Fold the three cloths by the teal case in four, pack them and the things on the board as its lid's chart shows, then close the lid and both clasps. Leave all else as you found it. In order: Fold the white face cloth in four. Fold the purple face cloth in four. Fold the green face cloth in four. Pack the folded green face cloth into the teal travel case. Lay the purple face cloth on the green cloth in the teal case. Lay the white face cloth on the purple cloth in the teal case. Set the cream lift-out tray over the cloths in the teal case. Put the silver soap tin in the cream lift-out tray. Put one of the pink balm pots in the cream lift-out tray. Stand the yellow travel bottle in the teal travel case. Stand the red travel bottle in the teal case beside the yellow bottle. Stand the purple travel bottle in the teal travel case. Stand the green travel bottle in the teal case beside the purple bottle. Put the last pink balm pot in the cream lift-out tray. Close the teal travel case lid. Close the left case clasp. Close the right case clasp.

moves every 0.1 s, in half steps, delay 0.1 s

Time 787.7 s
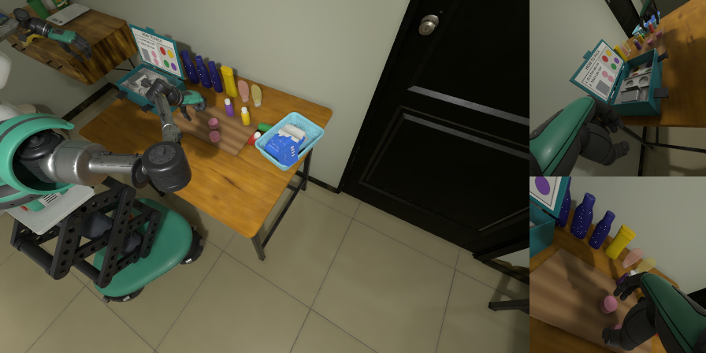C560 R419677426497600502559500581055t515512624i523582625m507582625r490540566l479539560e434620325 L280659511518598500402518498021t515471625i521435625m504435625r487434622l472432609e213620438

R548526464495502496500
R542534468
R534542471499500497500
R524544480
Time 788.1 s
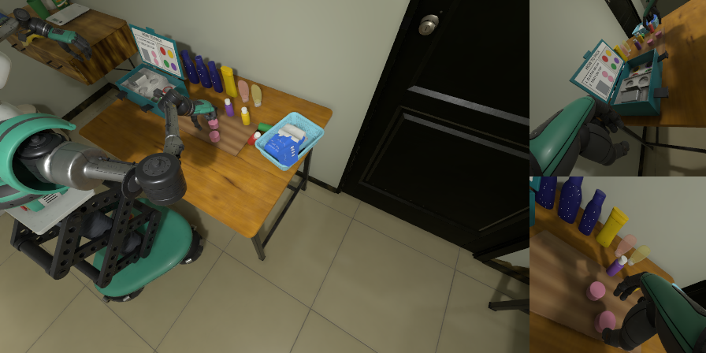C560 R429683418499600500560501580055t515512624i523582625m507582625r490540566l479539560e433619317 L280659511518598500402518498021t515471625i521435625m504435626r487434622l472432609e213620438

R516538487
R507522494
hold
hold
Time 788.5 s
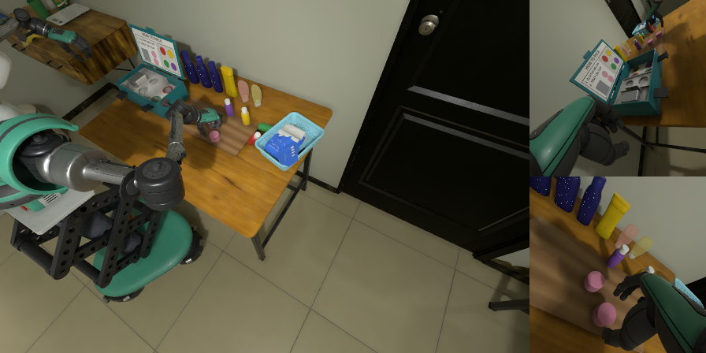C560 R431690416500600500560500580055t515512624i523582625m507582625r490540566l479539560e432620314 L280659511518598500402518498021t515471625i521435625m504435626r487434622l472432609e213620438

R500498500
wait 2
R500506500
R500512500
R500522500
R500526500
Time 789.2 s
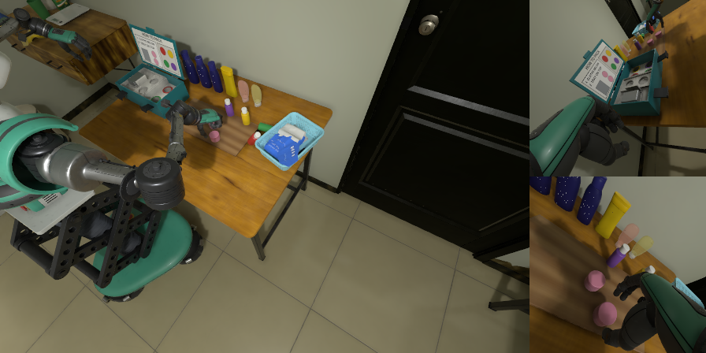C560 R431691416500600500560500580055t515512624i523582625m507582625r490540566l479539560e432621315 L280659511518598500402518498021t515471625i521435625m504435626r487434622l472432609e213620438

R502530501
R502528501500502500500
R500524500
R498518499
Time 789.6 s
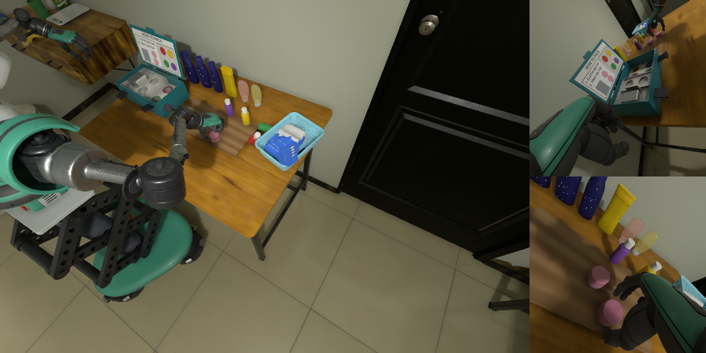C560 R432697416500600500560500580055t515512624i523582625m507582625r490540566l479539560e432622316 L280659511518598500402518498021t515471625i521435625m504435625r487434622l472432609e213620438

R500510500
hold
hold
hold
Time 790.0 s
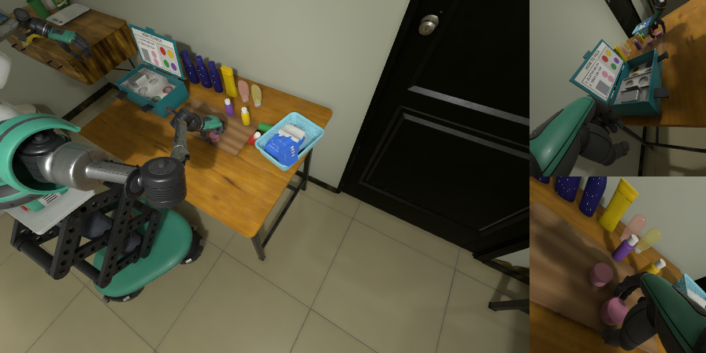C560 R432699416500600500560500580055t515512624i523582625m507582625r490540566l479539560e433623317 L280659511518598500402518498021t515471625i521435625m504435625r487434622l472432609e213620438

R500498500t500506500i500495500m500495500
hold
Ri500495500
Rt500504500i500495500m500496500
Rt500503500i500495500m500496500
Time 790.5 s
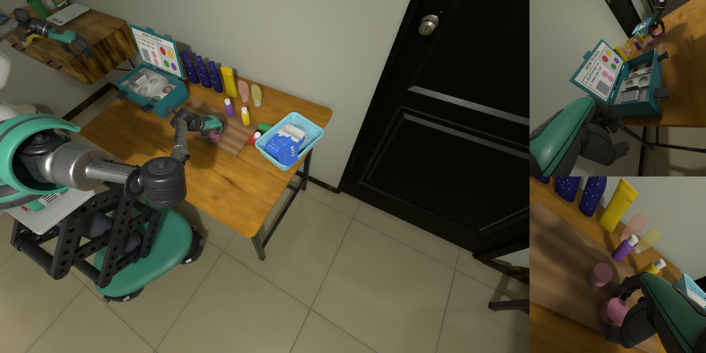C560 R432699416500600500560500580045t515517624i523577625m506578625r490540566l479539560e433623317 L280659511518598500402518498021t515471625i521435625m504435625r487434622l472432609e213620438

Rt500503500i500495500m500496500
Rt500504500i500495500m500496500
Rt500499500i501500500m500496500
Rt500501500i500499500m500500501
Rt500510498i499495499m500497499r500500499l500500499
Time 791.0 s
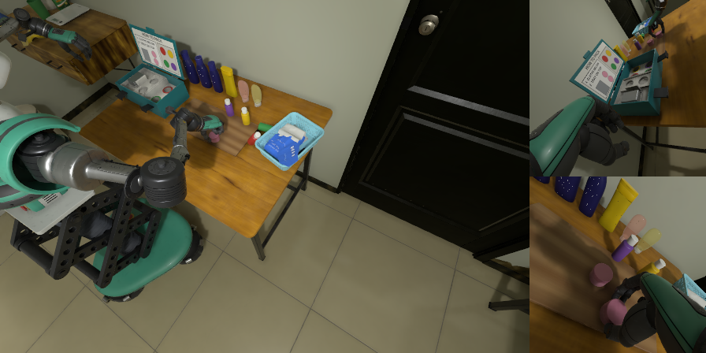C560 R432699416500600500560500580039t515518625i524573626m506573625r490540566l479539560e432623317 L280659511518598500402518498021t515471625i521435625m504435626r487434622l472432609e213620438

Rt501520496i499491498m500493498r500500497l500500497
Rt502524494i499488497m499490496l501500497
Rr500500497
Rt502523494i499487497m499489496r500500497l501501498
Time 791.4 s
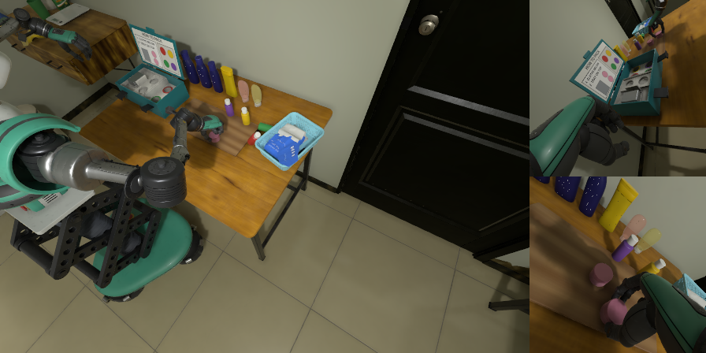C560 R432699416500600500560500580036t515521624i524571625m506572625r490540563l479539557e432623317 L280659511518598500402518498021t515471625i521435625m504435625r487434622l472432609e213620438

Rm500489497l501500498
Rr500500497l500500498
Rr500500497l500500498
hold
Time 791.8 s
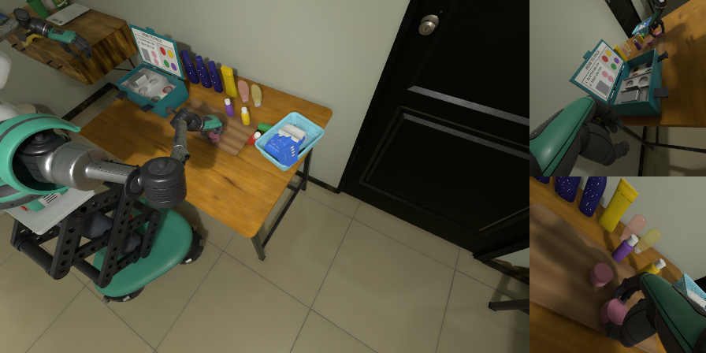C560 R432699416500600500560500580035t515521624i524571625m506572625r490540560l479540555e432623317 L280659511518598500402518498021t515471625i521435625m504435625r487434622l472432609e213620438

Rr500501497l500501498
hold
hold
R498484499i498488497r500501499l500501498
R498466499
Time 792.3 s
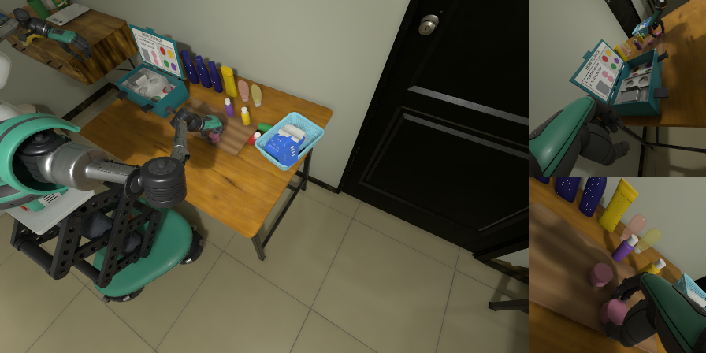C560 R432699416500600500560500580035t515521624i524571625m506572625r490541557l478541552e432623317 L280659511518598500402518498021t515471625i521435625m504435625r487434622l472432609e213620438

R497448501
R493440501502498501500t503523494r499502499
R487442505502494501500
R480446511500492500500
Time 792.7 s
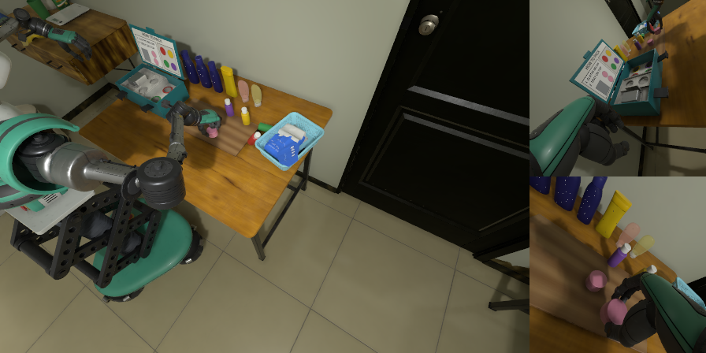C560 R431690417500600500560500580035t515521624i524571625m506572625r490542556l478542551e432621315 L280659511518598500402518498021t515471625i521435625m504435625r487434622l472432609e213620438

R469452522500490500500
R457454530500488500500e506492527
R448458535500488500500e508492538
R444460539500488500500
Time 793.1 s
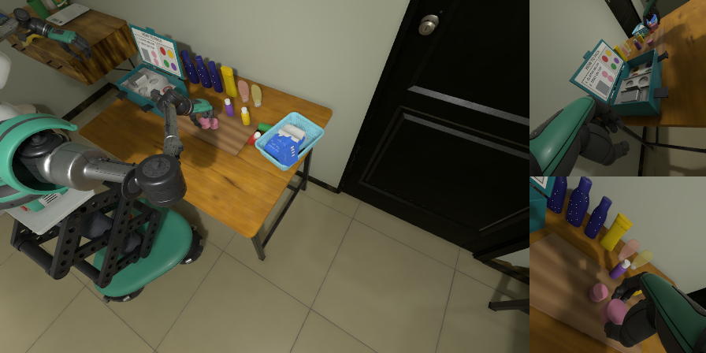C560 R425680421500600501554500584035t516521624i524571625m506572625r490543556l478542551e433619317 L280659511518598500402518498021t515471625i521435625m504435626r487434622l472432609e213620438

R442470540500488500500
R441474542500488500500
R443482541500490500500
R447488538500490500500
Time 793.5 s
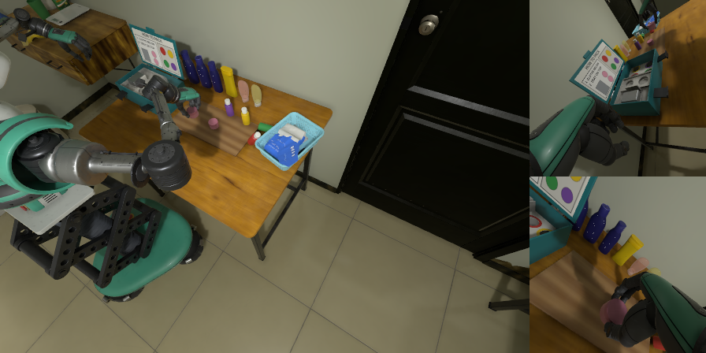C560 R413673429500600500547500588035t516521624i524571625m506572625r490543556l478542551e434619327 L280659511518598500402518498021t515471625i521435625m504435626r487434622l472432609e213620438

R448492536500492500500
R447492538500492500500
R446494540500492500500e495498559
R448494541502492501500
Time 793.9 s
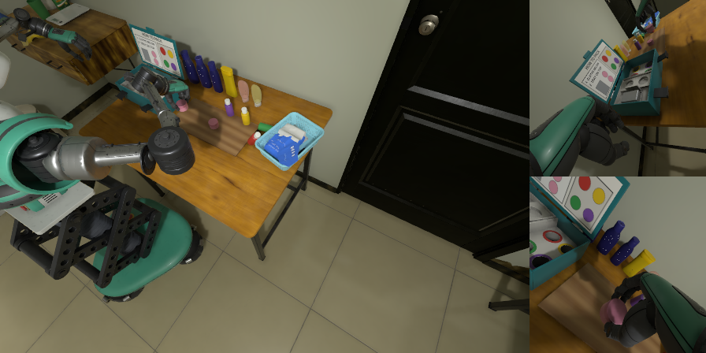C560 R402671437500600500541500591035t516521624i524571625m506572625r490543556l478542551e434621339 L280659511518598500402518498021t515471625i521435625m504435626r487434622l472432609e213620438

R448494541502492501500
R445494542500490500500
R445494542500490500500
R445494542500492500500
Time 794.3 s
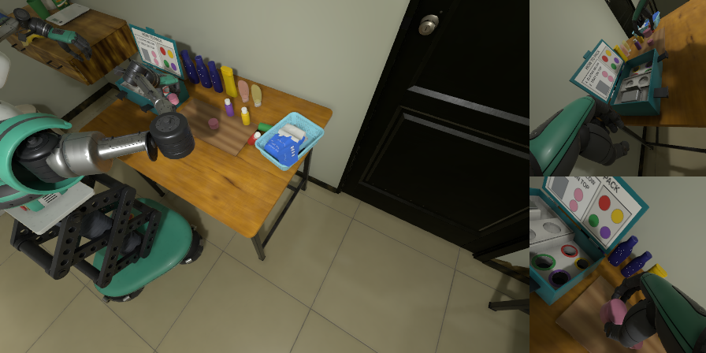C560 R389670447500600500534500594035t516521624i524571625m506572625r490543556l478542551e431621355 L280659511518598501402518498021t515471625i521435625m504435626r487434622l472432609e213620438

R445496542501492498500
R444496544503492499500e475496559
R444496544502490501500
R445496542500492500500
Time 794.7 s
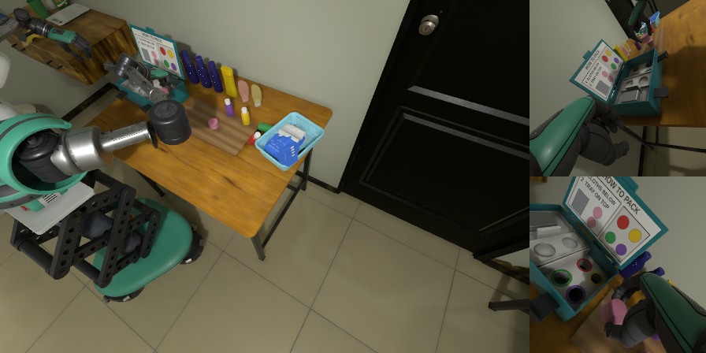C560 R379669455500600500529499596035t516521624i524571625m506572625r490543556l478542551e427621365 L280659511518598500402518498021t515471625i521435625m504435626r487434622l472432609e213620438

R445498542500492500500
R445498542502492501500
R445500542502490501500t501523494
R445500542500490500500e460496548
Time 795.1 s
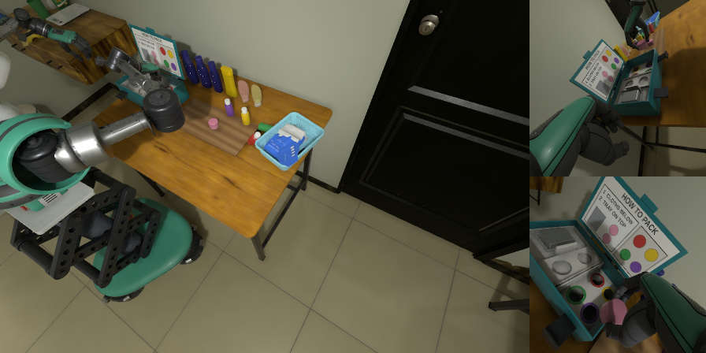C560 R368669464500600500524500597035t516521624i524571625m506572625r490543556l478542551e420622376 L280659511518598500402518498021t515471625i521435625m504435626r487434622l472432609e213620438

R442502545500490500500e456494548
R441502547502490501500
R442506545502490501500
R445508542500490500500
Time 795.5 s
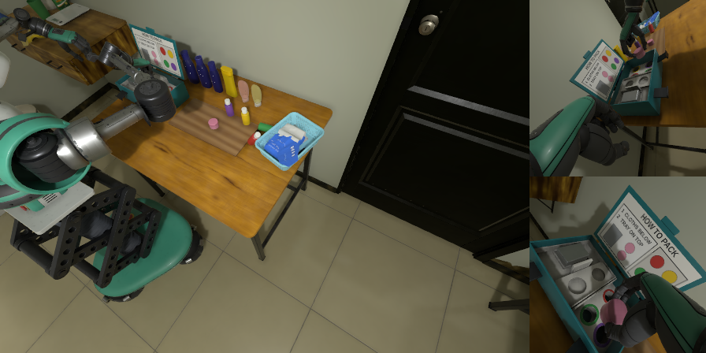C560 R354670475500600500515500599035t515521624i524571625m506572625r490543556l478542551e408622388 L280659511518598500402518498021t515471625i521435625m504435625r487434622l472432609e213620438

R449508539500488500500
R452512536502490501500
R459522530503492499500
R466534525
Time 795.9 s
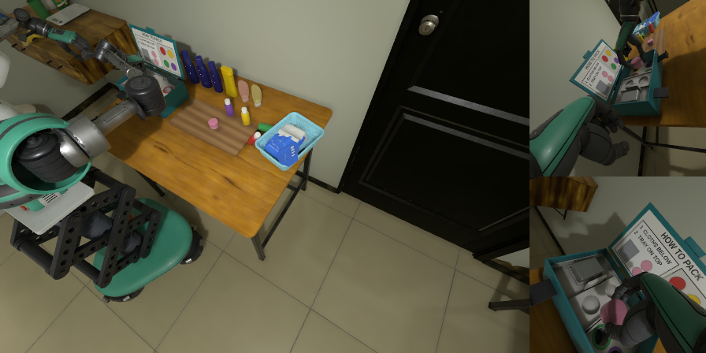C560 R345672482500600500509500600035t515521624i524571625m506572625r490543556l478542551e401623393 L280659511518598500402518498021t515471625i521435625m504435626r487434622l472432609e213620438

R478538517e475508513
R485534511e483508508
R493520506
hold
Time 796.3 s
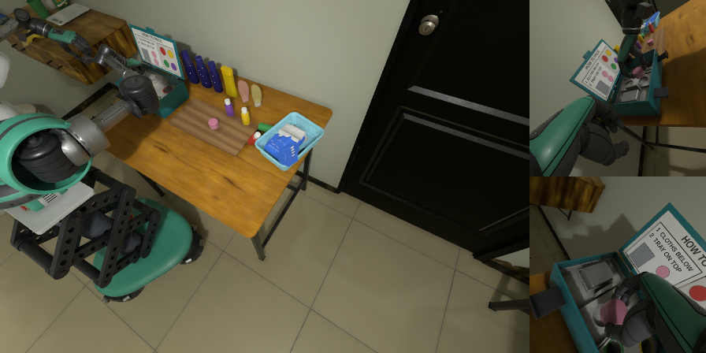C560 R340679486501600500507500600035t515521624i524571625m506572625r490543556l478542551e395625397 L280659511518598500402518498021t515471625i521435625m504435625r487434622l472432609e213620438

hold
hold
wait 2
R503508499
R504516500499500502500
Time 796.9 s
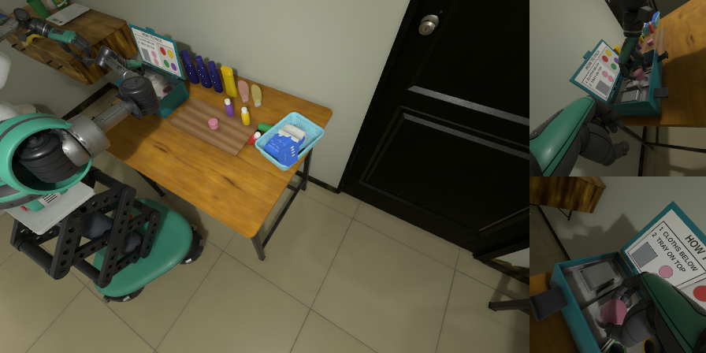C560 R339680486500600501507499600035t515521624i524571625m506572625r490543556l478542551e394626397 L280659511518598500402518498021t515471625i521435625m504435626r487434622l472432609e213620438

R506522502497500501500
R504520502
R500512500
hold
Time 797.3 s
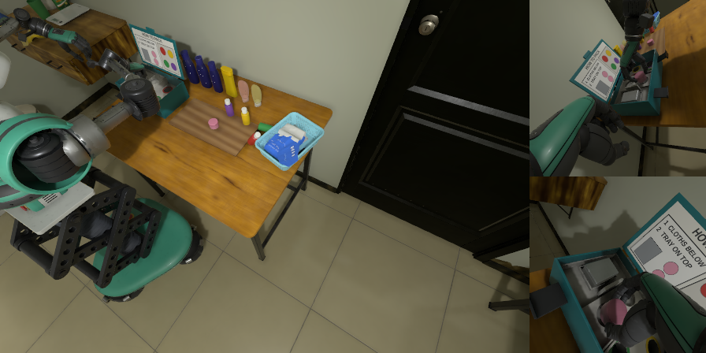C560 R340684486500600500507501600035t515521624i524571625m506572625r490543556l478542551e394628397 L280659511518598500402518498021t515471625i521435625m504435625r487434622l472432609e213620438

hold
hold
R500502500
R500506500
R500508500
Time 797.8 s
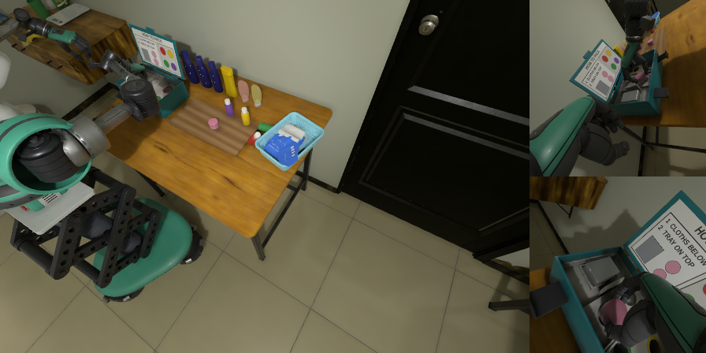C560 R340685486500600500507500600035t515521624i524571625m506572625r490543556l478542551e394628397 L280659511518598500402518498021t515471625i521435625m504435625r487434622l472432609e213620438

R500508500
R500506500
R500506500
R500506500
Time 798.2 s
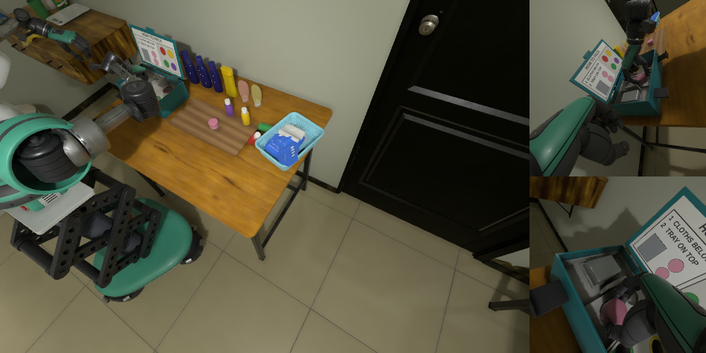C560 R340687487500600500507500600035t515521624i524571625m506572625r490543556l478542551e394629397 L280659511518598500402518498021t515471625i521435625m504435626r487434622l472432609e213620438

R500508500t503523494
R500508500
R500498500
hold
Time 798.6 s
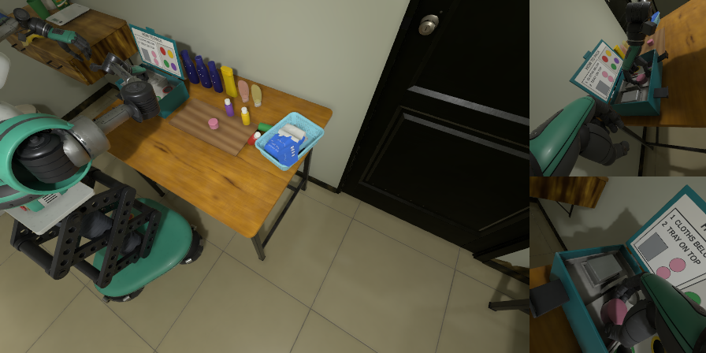C560 R340687487500600500507500600035t515521624i524571625m506572625r490543556l478542551e393630397 L280659511518598501402518498021t515471625i521435625m504435625r487434622l472432609e213620438

R500500500
hold
hold
hold
Rt502518496i498491498m500492497
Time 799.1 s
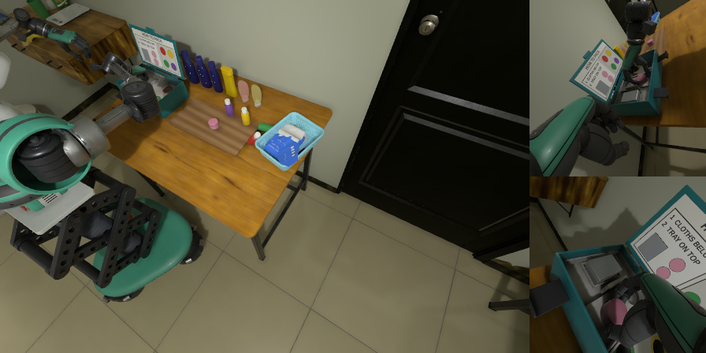C560 R340687487500600500507500600035t516521624i524571625m506572625r490543556l478542551e393630397 L280659511518598500402518498021t515471625i521435625m504435626r487434622l472432609e213620438

Rt500506499i499497499m500497499
Rt500499500i500501500m500501500
Rt500499500m500501500
Rt500498500i500502500m500502500
Rt500498500i500502500m500502500
Rt500496500i500504500m500504500
R500498500m500503500
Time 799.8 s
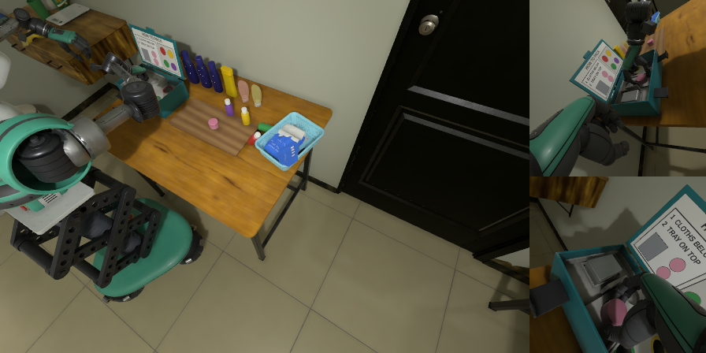C560 R340687487500600500507500600041t516518624i524574625m506574625r490543556l478542551e394630397 L280659511518598500402518498021t515471625i521435625m504435625r487434622l472432609e213620438

Rt500497500
Rt500499500r500499501l500500501
Rr500498504l500499504
Rt500501500i500501500r500499503l501497504
R501498498r500499506l501499504
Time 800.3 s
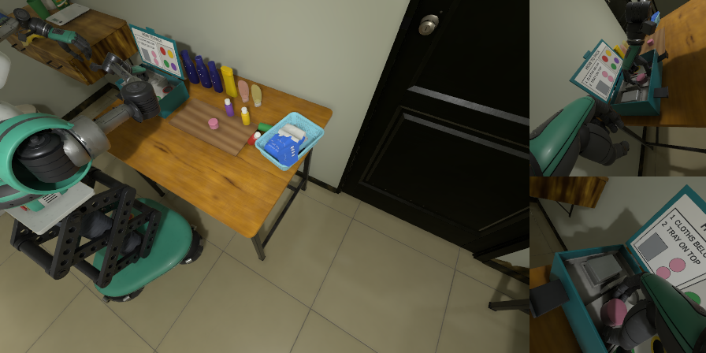C560 R340687487500600500507500600047t515515624i524577625m506577625r490542557l478541552e394630397 L280659511518598500402518498021t515471625i521435625m504435625r487434622l472432609e213620438

hold
Rr500500504l500500502
R500498500r500500502l500500502
Rr500500502
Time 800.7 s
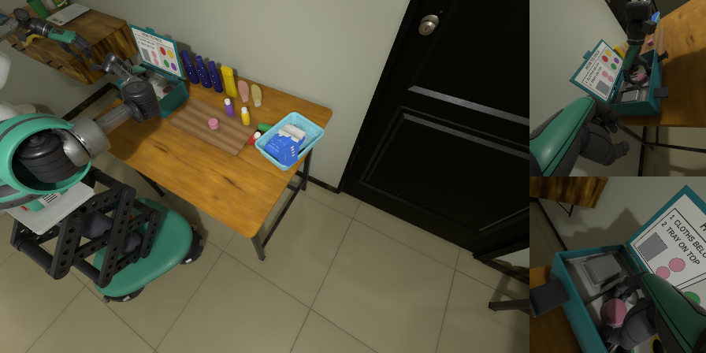C560 R340687487500600500507500600047t515516624i524578625m506577625r490541564l478540557e394630396 L280659511518598500402518498021t515471625i521435625m504435625r487434622l472432609e213620438

Rr500500502l501500502
hold
R500496500r500499501
R498482499l500499501
R498464499
R501448498
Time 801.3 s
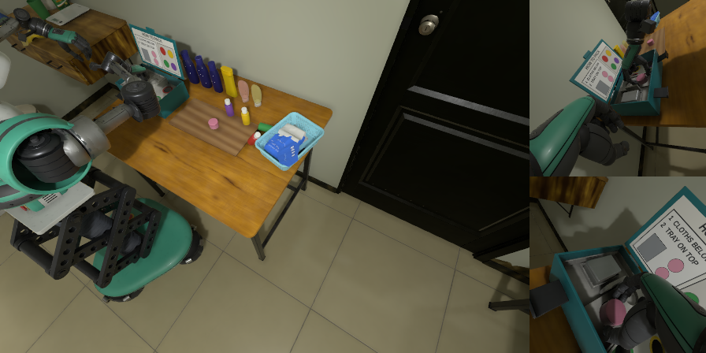C560 R340686487500600500507500600047t515516624i524578625m506577625r490540566l479539559e394629397 L280659511518598500402518498021t515471625i521435625m504435625r487434622l472432609e213620438

R506442496
R524448484500502500500
R537460474500504500500
R530478480e530484485
